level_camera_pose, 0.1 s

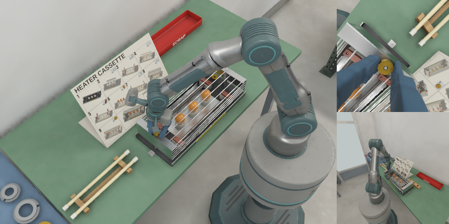R -81 1219 776, -12 99 3, -96 -13 26, 28. Base. Camera 1347, -1 82 58, 100 2 0
R480805444488599503404487526028 B500500500

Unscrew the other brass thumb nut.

R480805442488599497404487475019
